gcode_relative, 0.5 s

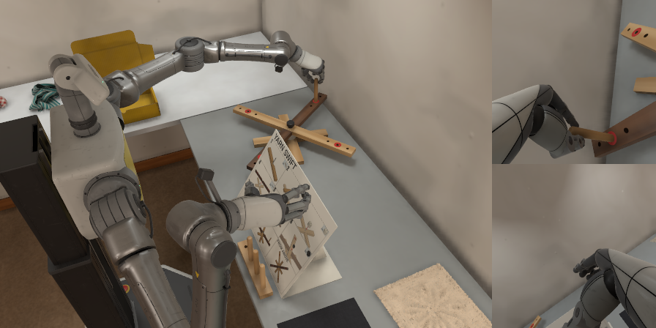R 422 -369 456, 53 73 -43, 81 -59 0, 104, tips 9 -10 133, 25 112 135, 7 113 135, -11 113 131. L 905 367 165, 35 24 -91, -73 67 -10, 5, tips 16 -35 135, 17 -64 135, 7 -48 68, -11 -46 60. Base. Camera 183 -953 1125, 21 70 -69, 94 -34 -6

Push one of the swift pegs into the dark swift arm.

T1 G91 G1 X0.0 Y0.4 Z0.1
T2 G91 G1 X-3.9 Y-3.8 Z36.2 A0.0 B0.0 C-0.5 S14.2
T2 M100 (thumb) -1.3 8.0 -0.4
T2 M100 (index) -1.0 -8.4 0.2
T2 M100 (middle) 0.1 0.0 1.6
T2 M100 (ring) 0.0 1.0 3.1
